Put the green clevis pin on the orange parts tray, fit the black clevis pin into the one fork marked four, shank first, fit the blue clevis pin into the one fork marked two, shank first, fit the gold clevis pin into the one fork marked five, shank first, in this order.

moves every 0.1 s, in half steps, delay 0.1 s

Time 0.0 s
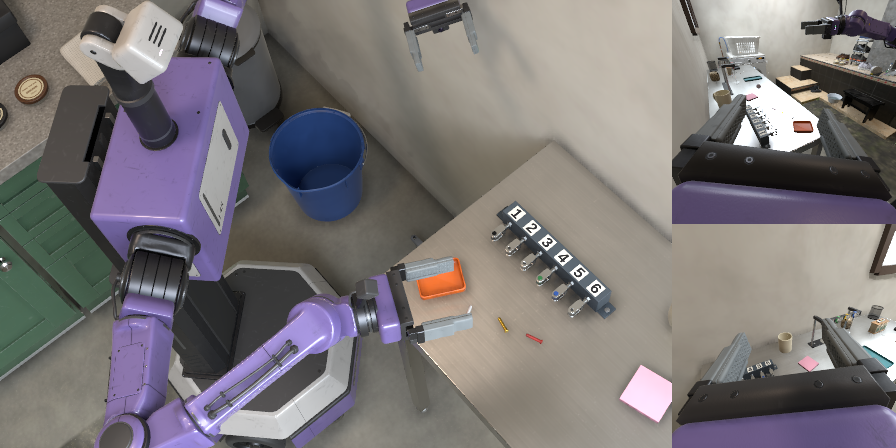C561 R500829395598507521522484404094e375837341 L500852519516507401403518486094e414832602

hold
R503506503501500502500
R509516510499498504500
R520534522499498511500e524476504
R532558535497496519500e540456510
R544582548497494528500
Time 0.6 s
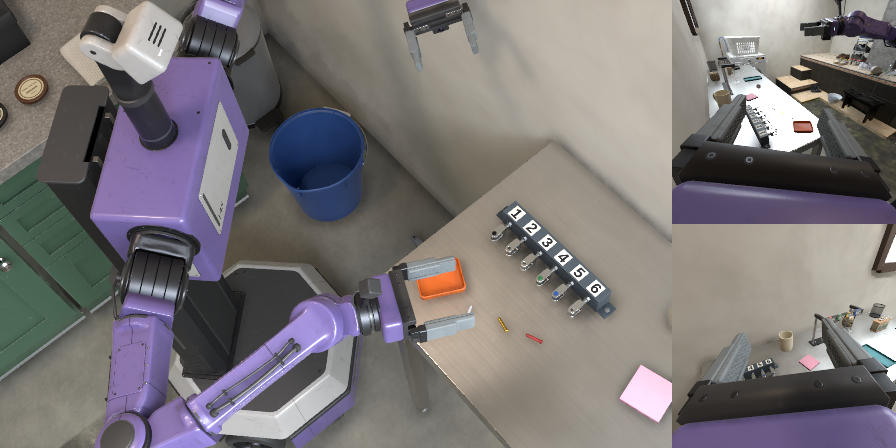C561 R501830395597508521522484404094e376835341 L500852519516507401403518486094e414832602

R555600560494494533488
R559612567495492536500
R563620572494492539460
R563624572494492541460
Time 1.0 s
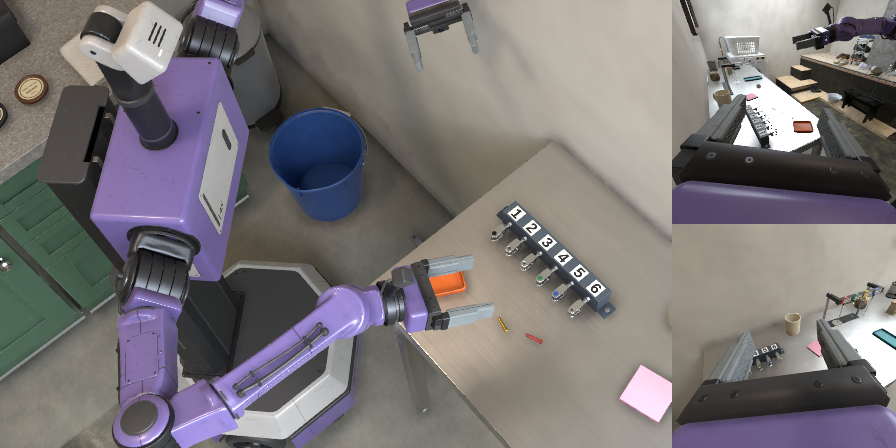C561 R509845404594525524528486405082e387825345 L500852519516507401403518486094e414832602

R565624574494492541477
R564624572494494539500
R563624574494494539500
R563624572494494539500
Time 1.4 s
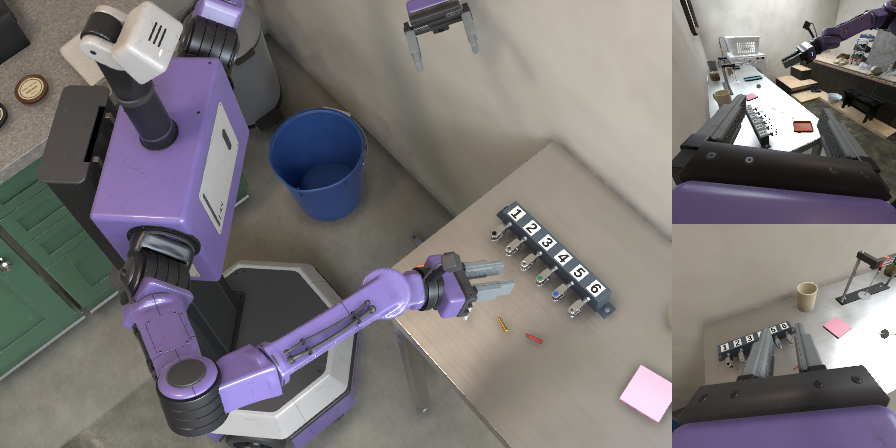C561 R519864415585545527535490407030e405815356 L500852519516507402403518486094e414832602

R564622570492492539500e614482627
R564618570494494539500e608520612
R564616570493494537500
R555610566497494534500
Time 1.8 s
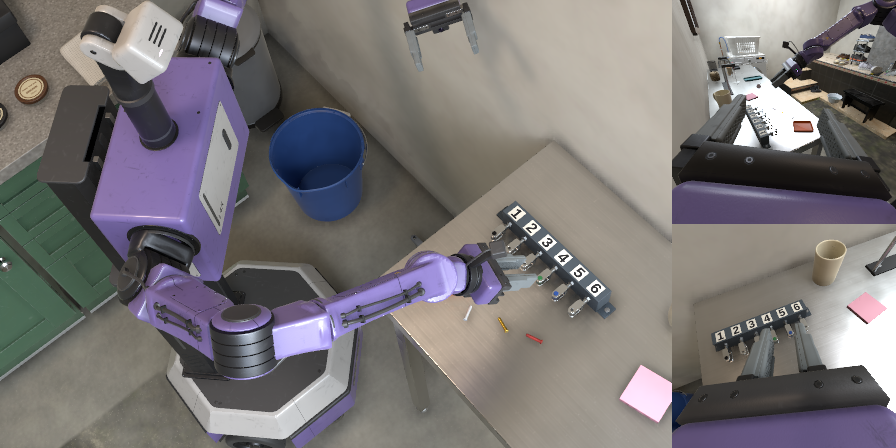C561 R529884426572564527540494408030e424812375 L500852519516507402403518486094e414832602

R545602554497494530500
R531586539497494521500
R519566526497496513500
R510546514
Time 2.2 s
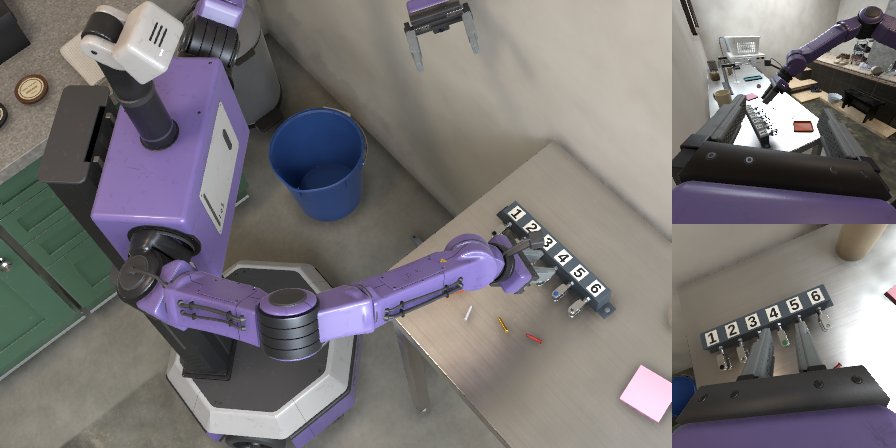C561 R537899435560575527543499410030e436826384 L500852519516507402403518486094e414832602

R505530505
hold
R501508498
hold
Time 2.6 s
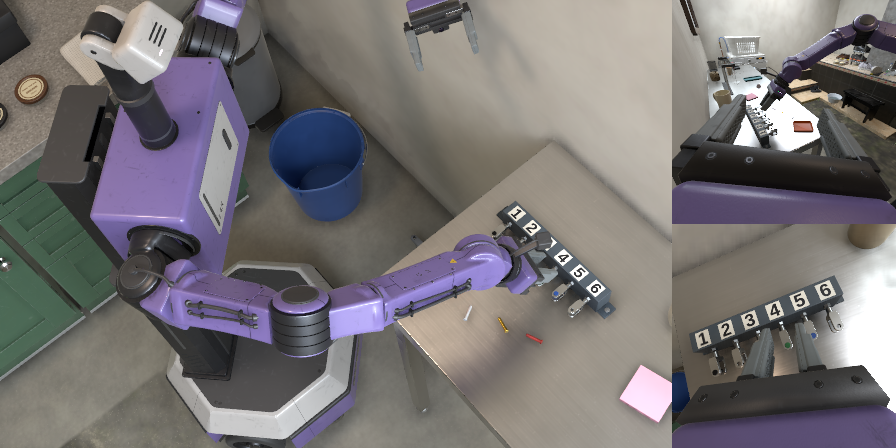C561 R539907437557578527544500410030e439831387 L500852519516507401403518486094e414832602

hold
hold
R500502500501500502481
R500506500
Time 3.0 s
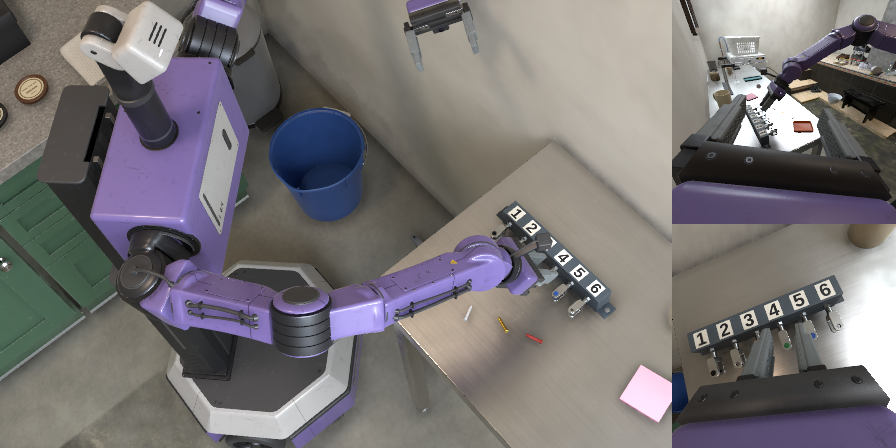C561 R539907437557577527544500410030e439831387 L500852519516507401403518486094e414832602

R500514500
R499520502
R499524502
R498526501
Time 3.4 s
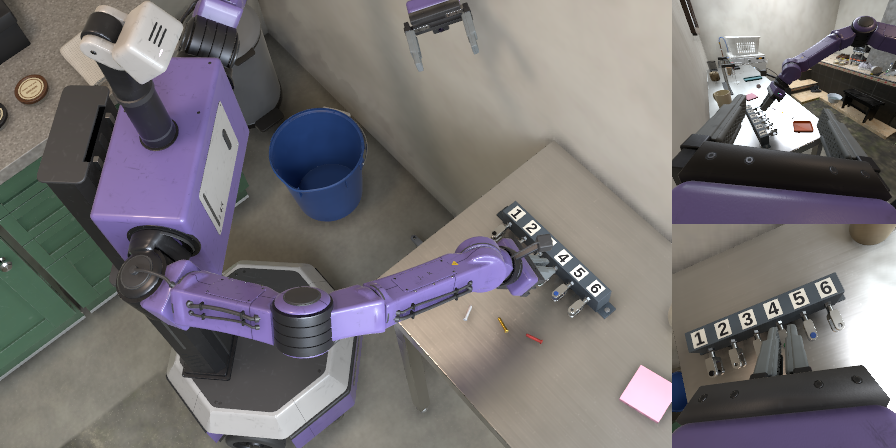C561 R539909437556578528544500410011e439832387 L500852519516507401403518486094e414832602

R500522500
R500520500
R500514500
R500510500
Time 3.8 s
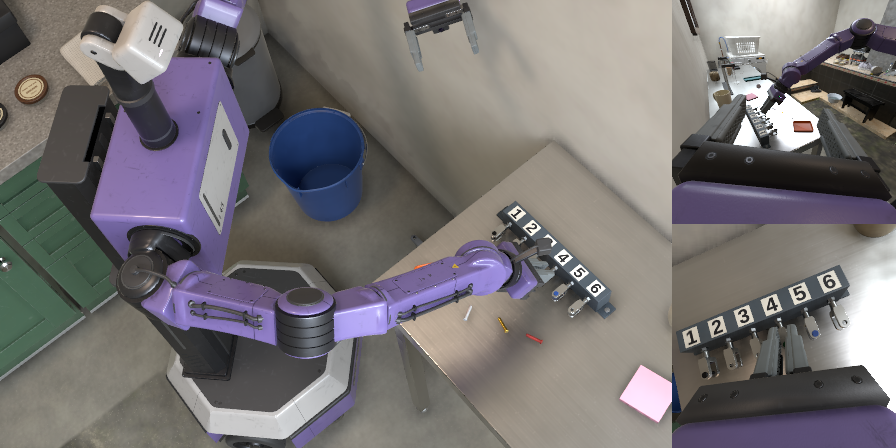C561 R539913438556578528544500410011e440834388 L500852519516507401403518486094e414832602

hold
hold
hold
R500502500500500500496
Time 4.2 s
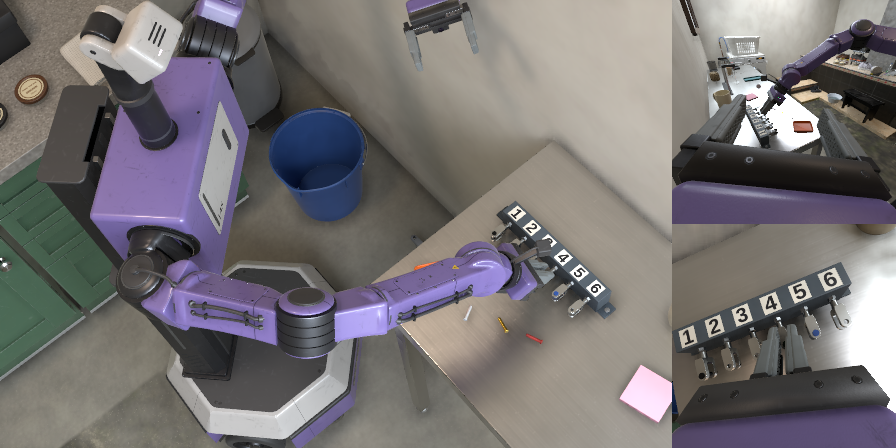C561 R539914438556578528544500410011e440835388 L500852519516507401403518486094e414832602

hold
hold
hold
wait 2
R500480500
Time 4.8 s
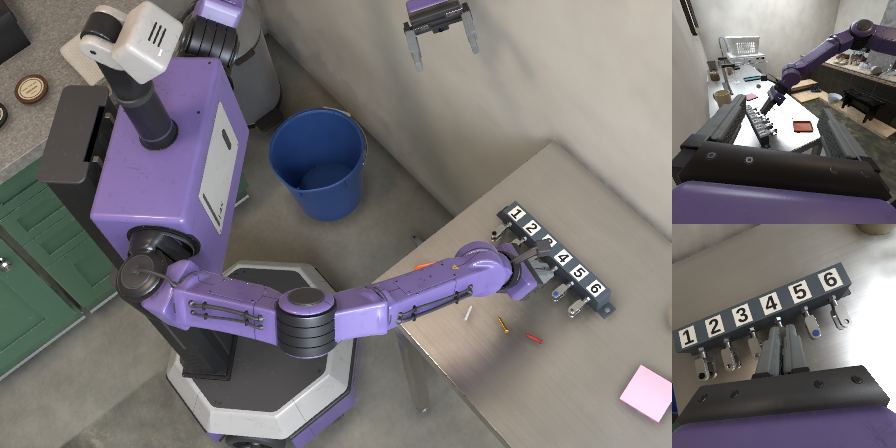C561 R539914438557578528544500410008e440835388 L500852519516507401403518486094e414832602

R500460500
R500442500
R498438501
R490444501501500498500
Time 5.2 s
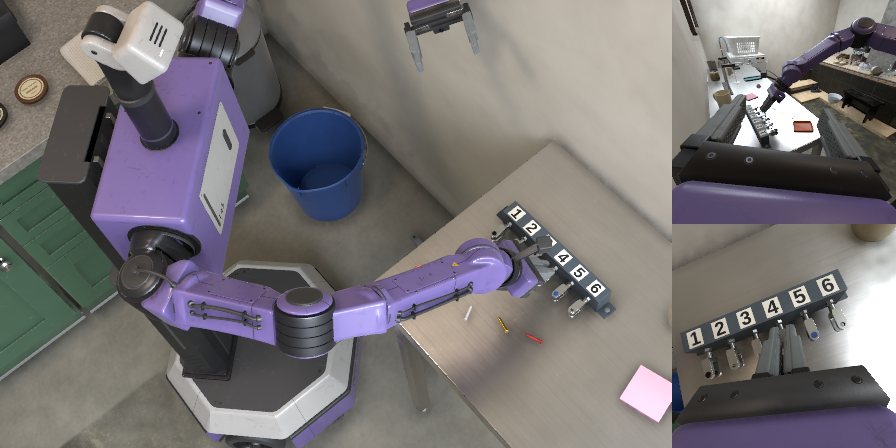C561 R539909438557578528544500410008e439833387 L500852519516507401403518486094e414832602

R480456503e485458490
R460468506503500495500
R439478512504500493500
R421492515505500488500
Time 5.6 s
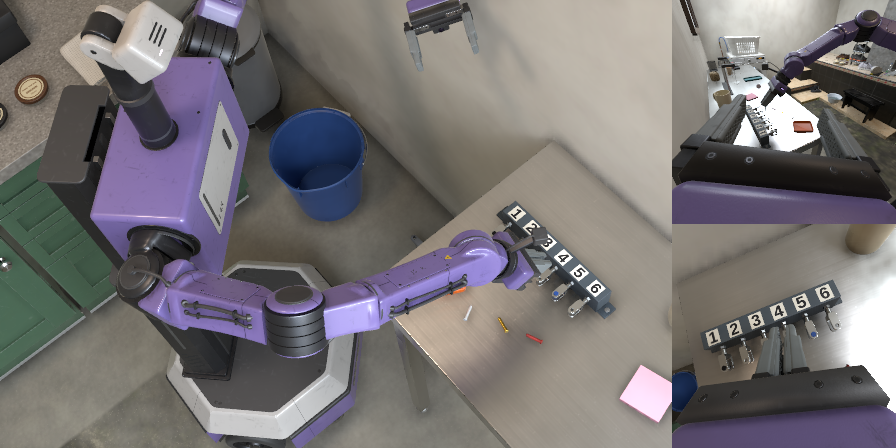C561 R536901438558577528544500410008e437826385 L500852519516507401403518486094e414832602

R409500516505500488500e463430493
R399510518506500490500e463460468
R390514521508500490500
R386514524509500487500
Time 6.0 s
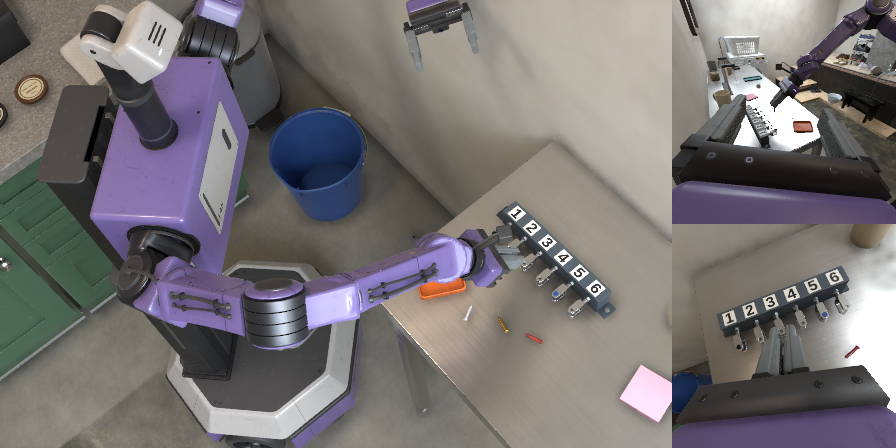C561 R523901440563572529544499410008e431815383 L500852520516507401403518486094e414832602

R384514524510500485500
R389516525510500483500
R404528521508500483500
R426542517507500488500
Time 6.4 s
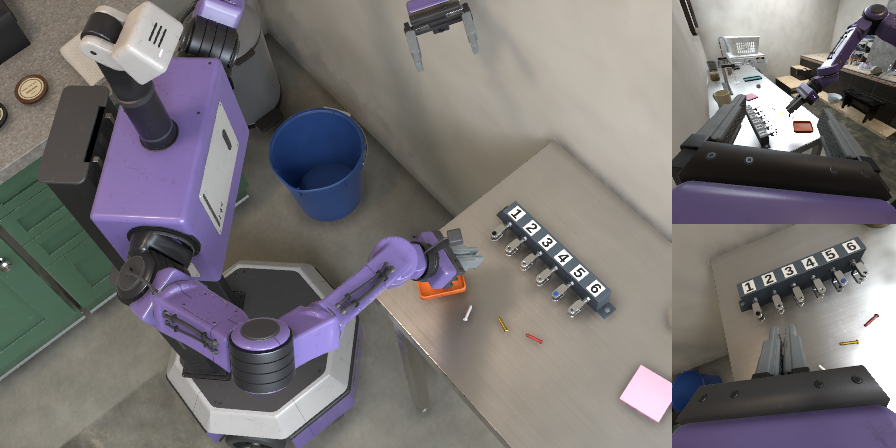C561 R505904444567567533544500410008e425823369 L500852519516507401403518486094e414832602

R453550510
R472554505503500495500
R484546500
R484534496
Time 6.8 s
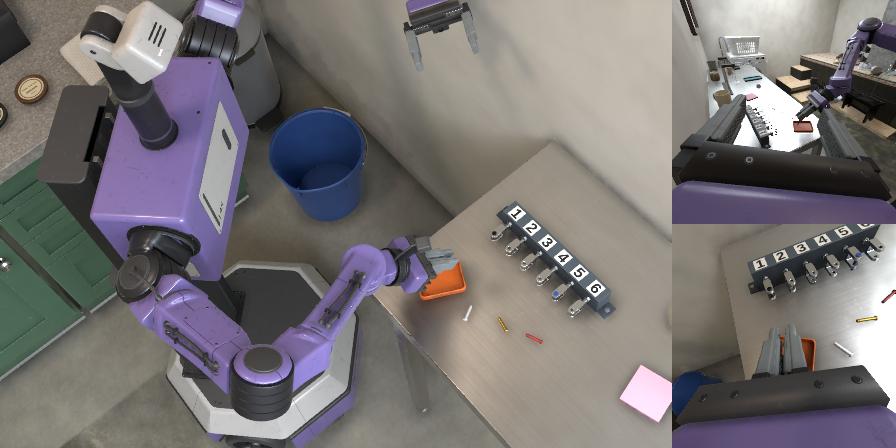C561 R496911446571562534544500410008e424833363 L500852519516507401403518486094e414832602

R483524492
R479520491
R479520489
R479524489
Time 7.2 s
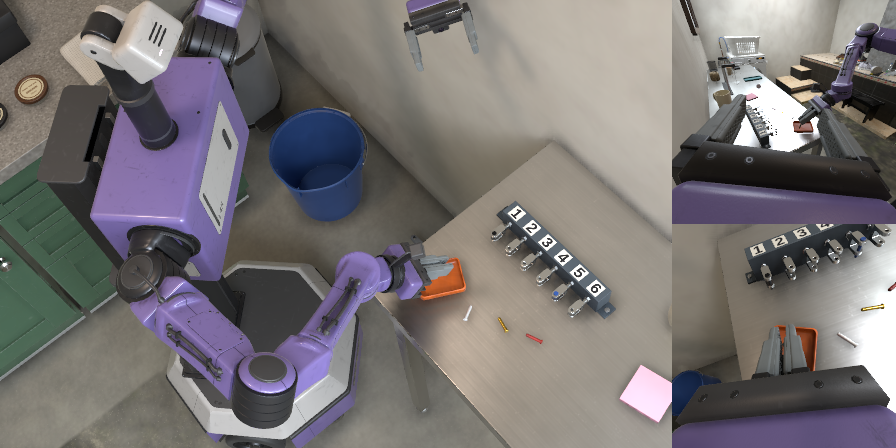C561 R493915445571561535544500410008e424837362 L500852519516507401403518486094e414832602

R483528490
R488526493
R490520494
R493514496
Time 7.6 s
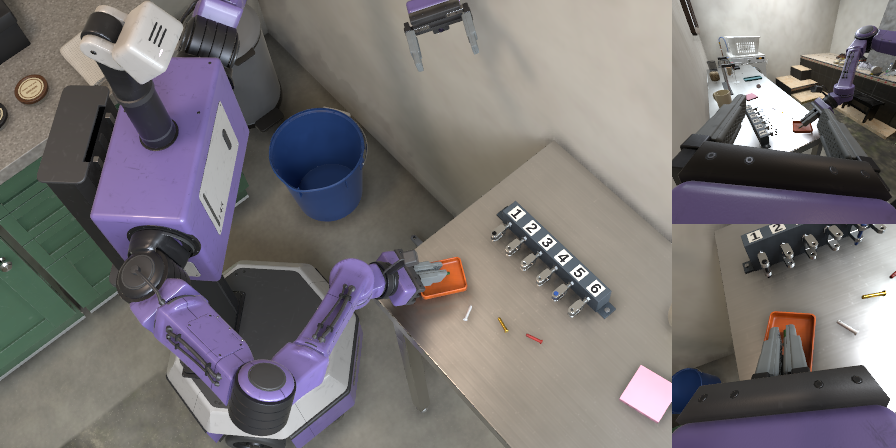C561 R490919444571561535544500410008e422840360 L500852519516507401403518486094e414832602

R495508497
hold
hold
hold
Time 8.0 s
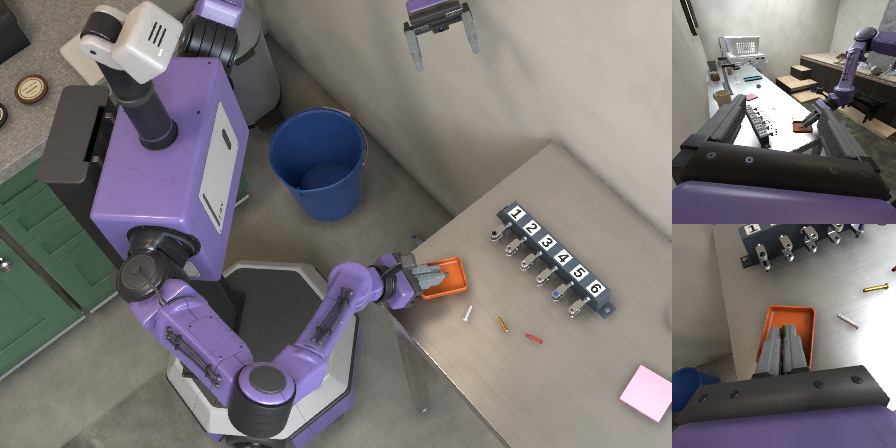C561 R489921443571561534544500410008e422841360 L500852519516507401403518486094e414832602

hold
R500500500500500500503
hold
R500498500500500500506
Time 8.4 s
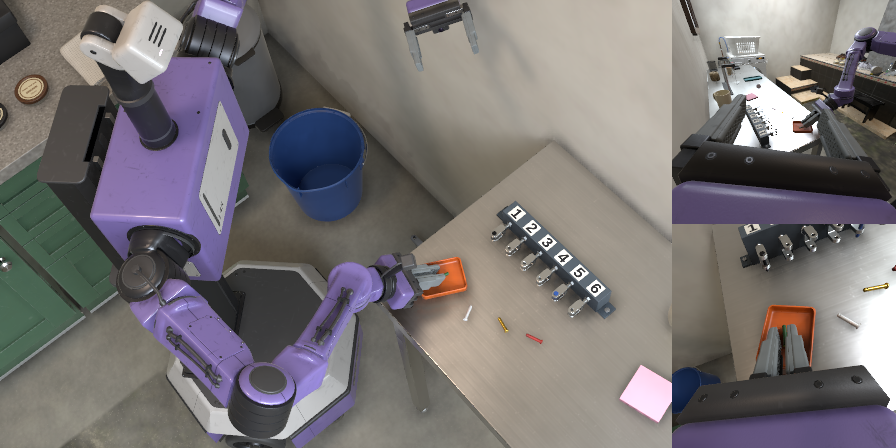C561 R489921443571561534544500410011e422841360 L500852519516507401403518486094e414832602

R500492500
R503486503500500500507
R515476509499500502500
R530470519498498507500
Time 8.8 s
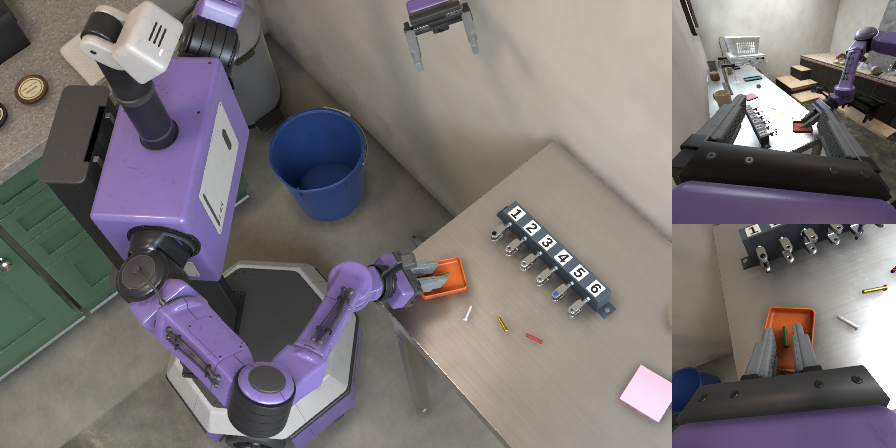C561 R489920444571561534544500410024e422840360 L500852519516507401403518486094e414832602

R552464532495498512500
R570464546491498515500
R590466557491498519500
R600468565489496521500
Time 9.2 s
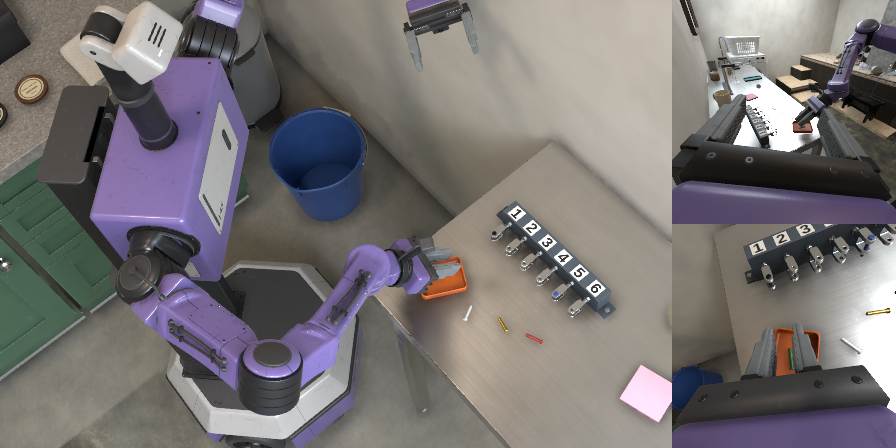C561 R497915448567567533544500410024e427833366 L500852519516507401403518486094e414832602

R602470566489496521500
R595474564491496519500
R578480554493498514500
R559488542497500511500e522486585
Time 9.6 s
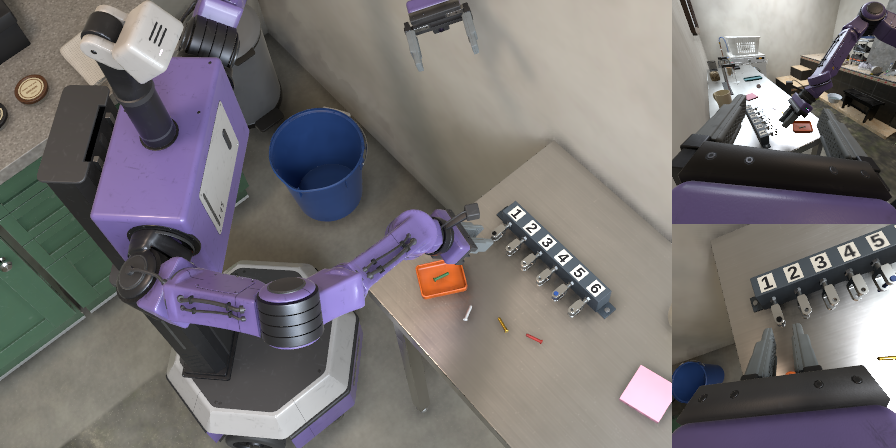C561 R511911457559575530546500411024e436822387 L500852519516507401403518486094e414832602

R536496526498500507500
R518502514
R507504504
hold
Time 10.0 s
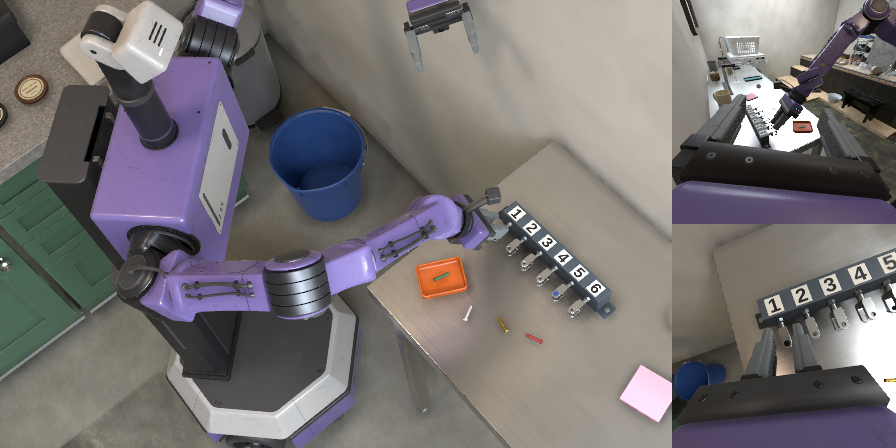C561 R519910463555579529547500412024e439820398 L500852519516507401403518486094e414832602

hold
hold
R500502500500500500487
R500504500
R500506500
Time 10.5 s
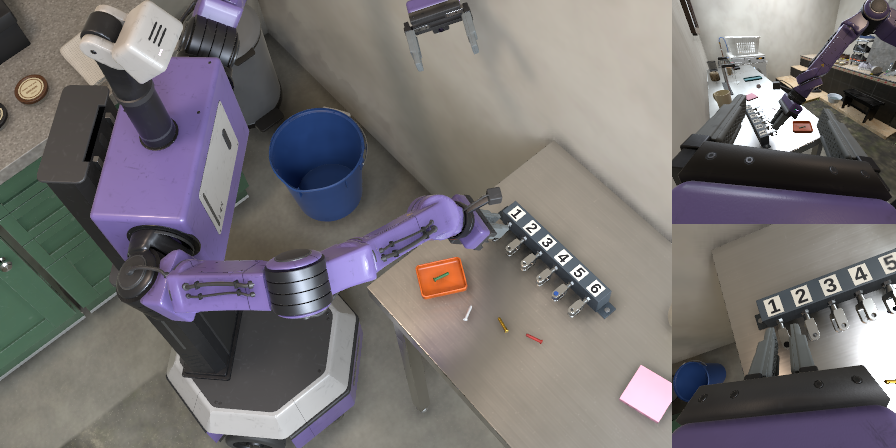C561 R519911463555579529547500412011e439821398 L500852519516507401403518486094e414832602

R500508500
R500508500
R500510500
R499510498
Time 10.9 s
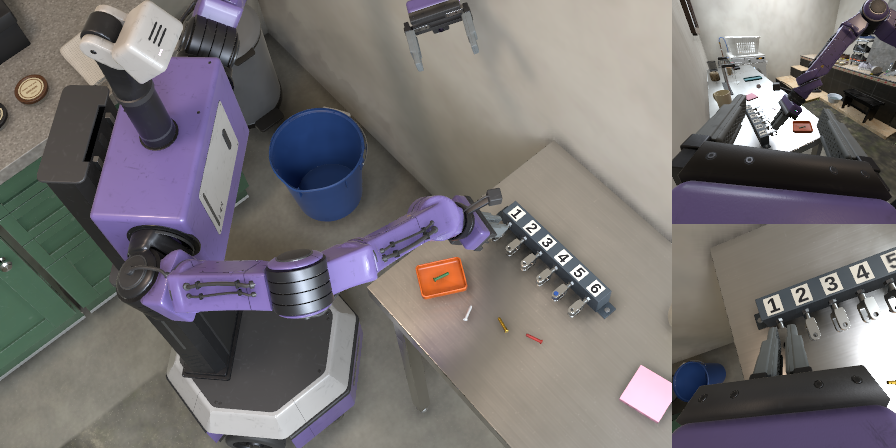C561 R519912463555579529547500412011e440821398 L500852519516507401403518486094e414832602

R499510498
R500508500
R500506500
R500504500
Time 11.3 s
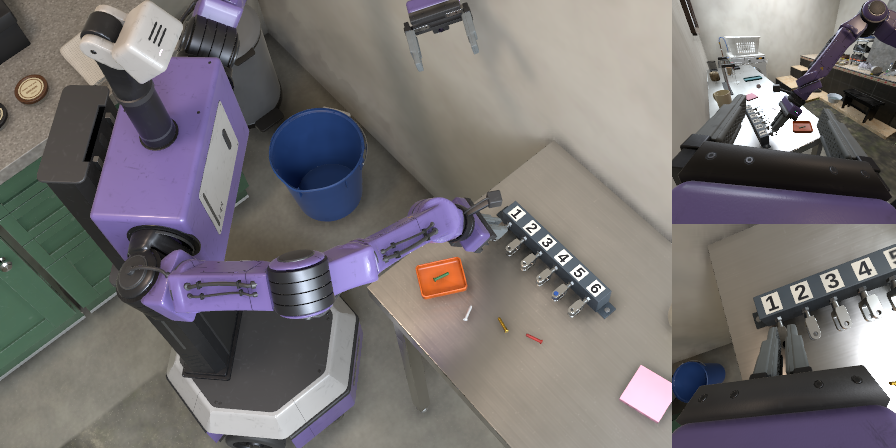C561 R519913462555579529547500412011e440822398 L500852519516507401403518486094e414832602

hold
R500502500500500500496
hold
hold
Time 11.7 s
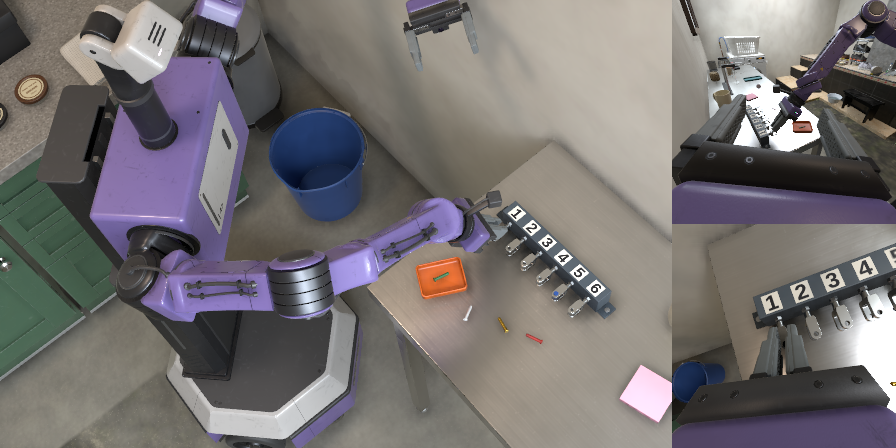C561 R519914462555578529547500412008e440822398 L500852519516507401403518486094e414832602

hold
R500502500500500500497
hold
hold
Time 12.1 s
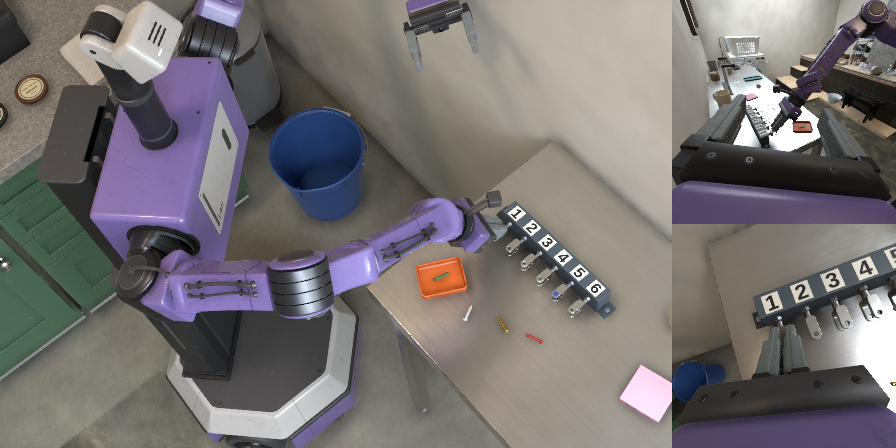C561 R519914463555578529547500412008e440822399 L500852519516507401403518486094e414832602

hold
R500478500
R500456500
R500438500
R499436498
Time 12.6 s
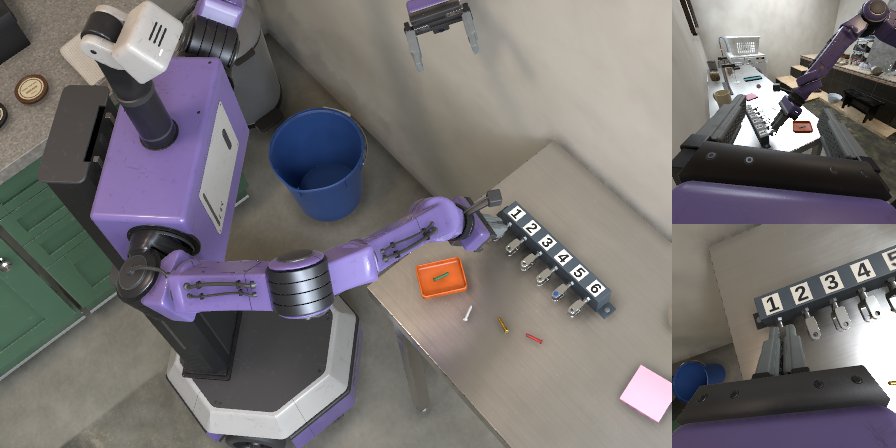C561 R520911463555578529547500412008e439821398 L500852519516507401403518486094e414832602

R506446490
R515456479
R534470456
R551482435
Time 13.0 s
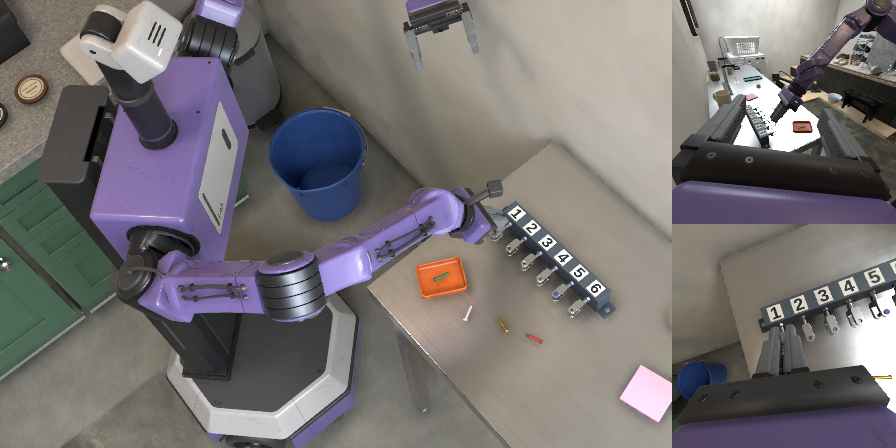C561 R520902461555578529547500412008e437818395 L500852519516507401403518486094e414832602

R568496412
R577504399
R575512402
R564518415
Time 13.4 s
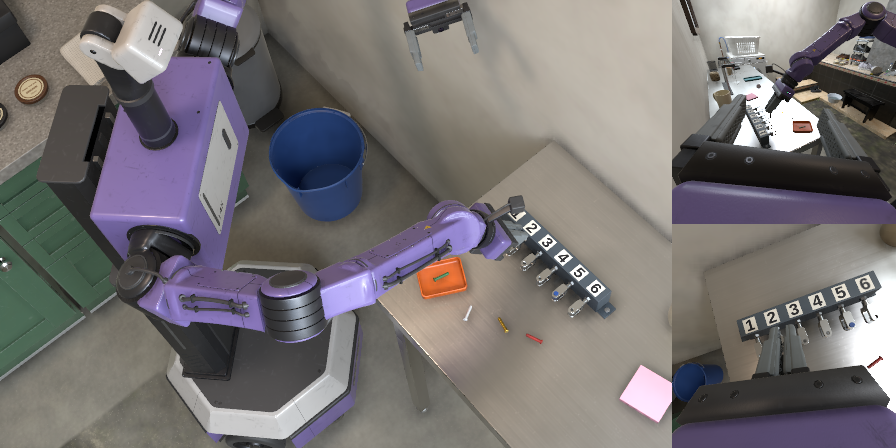C561 R529900450555579529547500412008e437823389 L500852519516507401403518486094e414832602

R546522438
R527520462
R514516482
R506512492
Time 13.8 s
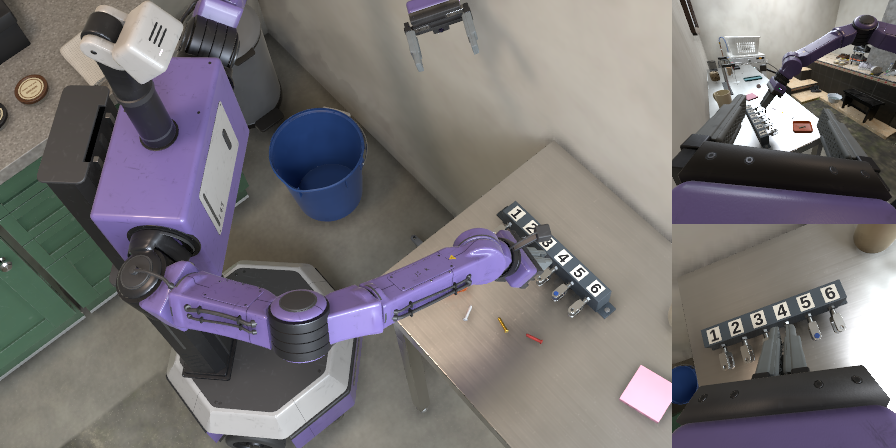C561 R538903439554579529547500412008e438831385 L500852519516507401403518486094e414832602

R503508497
hold
hold
hold
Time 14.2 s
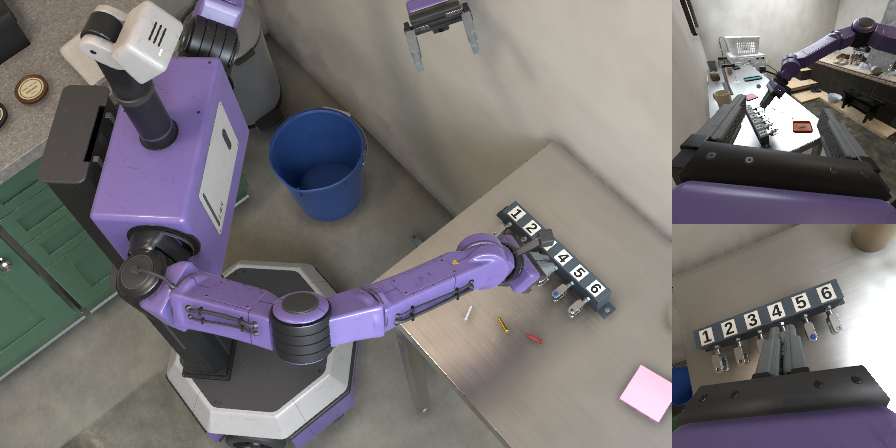C561 R539905438555579529547500412008e439833385 L500852519516507401403518486094e414832602

R498502501
R498504501
R498506501
R500510500
R500510500
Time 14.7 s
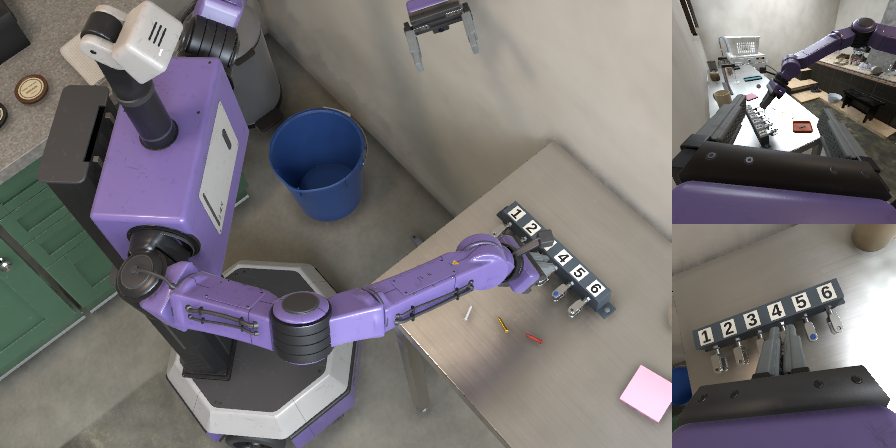C561 R539906438555578529547500412008e439833385 L500852519516507401403518486094e414832602

R500508500
hold
hold
hold
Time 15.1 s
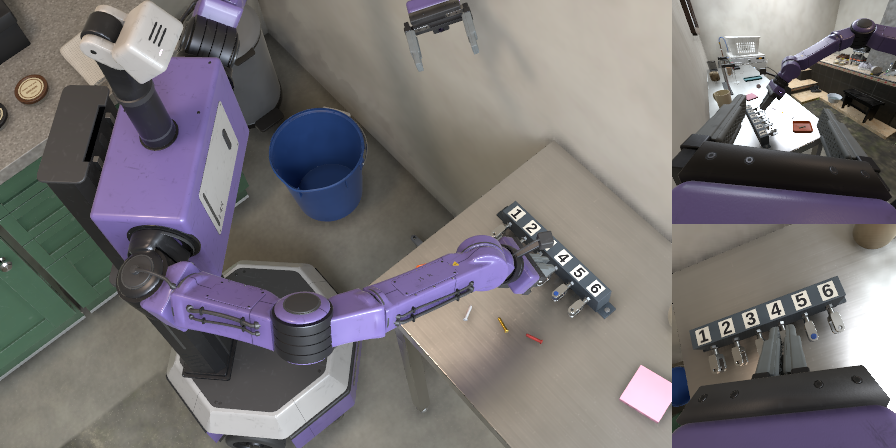C561 R539907438555578529547500412008e439834385 L500852519516507401403518486094e414832602

R500504500
R500508500
R500516500
R500522500
R500528500
